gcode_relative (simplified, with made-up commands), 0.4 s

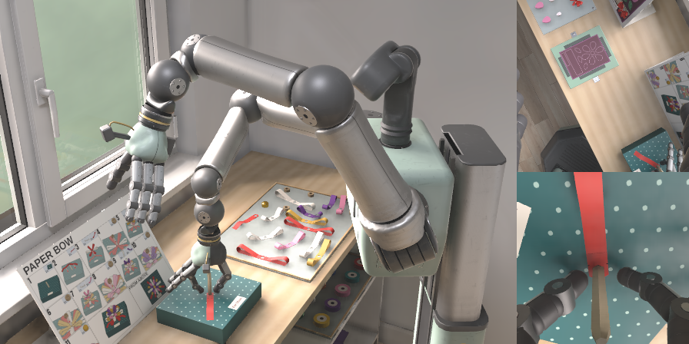R 479 -171 73, 5 2 -100, 100 6 5, 24, tips 0 -22 144, 23 103 129, 0 20 147, -23 100 131. L 590 197 550, 37 23 -90, 52 -85 0, 126, tips 0 76 145, 23 -74 147, 0 -74 147, -23 -74 147. Base. Camera 339 1317 1167, 0 -89 -45, -100 0 -1

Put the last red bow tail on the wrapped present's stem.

T1 G91 G1 X5.7 Y-28.6 Z32.0 A0.0 B0.0 C0.0 S25.5
T1 M100 (thumb) 0.0 1.0 1.2
T2 G91 G1 X0.0 Y0.5 Z-0.1
